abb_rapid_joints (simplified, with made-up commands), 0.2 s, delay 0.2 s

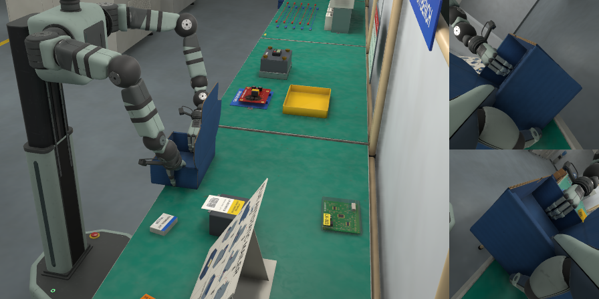R joints 93 16 9 84 -28 -16 -99, 438 -133 14, 2 0 -100, 0 100 0, 3, tips 13 32 103, 18 48 104, 3 49 104, -10 49 101. L joints 89 23 18 85 -27 -17 -103, 430 110 16, 3 -15 -99, -6 99 -15, 5, tips 13 -26 104, 17 -43 105, 3 -45 104, -11 -49 101. Torso joints 837. Base. Camera 932 -1543 940, -20 86 -47, 97 23 2
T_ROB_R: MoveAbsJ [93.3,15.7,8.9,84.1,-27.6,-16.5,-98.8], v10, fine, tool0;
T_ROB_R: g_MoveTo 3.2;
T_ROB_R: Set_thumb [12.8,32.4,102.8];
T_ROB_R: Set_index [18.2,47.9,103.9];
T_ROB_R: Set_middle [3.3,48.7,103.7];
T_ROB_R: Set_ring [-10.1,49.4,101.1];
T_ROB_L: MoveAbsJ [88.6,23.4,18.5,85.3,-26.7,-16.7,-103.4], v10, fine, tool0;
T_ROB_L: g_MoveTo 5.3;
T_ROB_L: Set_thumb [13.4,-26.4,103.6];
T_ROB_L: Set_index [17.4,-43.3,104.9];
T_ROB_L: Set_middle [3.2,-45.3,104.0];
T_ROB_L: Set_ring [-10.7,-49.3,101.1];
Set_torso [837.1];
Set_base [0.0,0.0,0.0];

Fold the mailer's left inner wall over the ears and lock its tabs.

T_ROB_R: MoveAbsJ [91.6,15.8,9.1,82.4,-27.6,-17.2,-98.6], v40, fine, tool0;
T_ROB_R: g_MoveTo 0.0;
T_ROB_R: Set_thumb [16.6,60.3,87.1];
T_ROB_R: Set_index [16.1,30.4,95.8];
T_ROB_R: Set_middle [3.8,41.6,100.2];
T_ROB_R: Set_ring [-9.9,47.0,100.3];
T_ROB_L: MoveAbsJ [85.9,22.6,18.7,82.2,-26.1,-17.1,-102.7], v80, fine, tool0;
T_ROB_L: g_MoveTo 0.0;
T_ROB_L: Set_thumb [14.0,-36.3,101.2];
T_ROB_L: Set_index [17.2,-37.1,102.8];
T_ROB_L: Set_middle [3.5,-42.8,102.8];
Set_torso [835.1];
Set_base [0.0,-0.1,0.0];
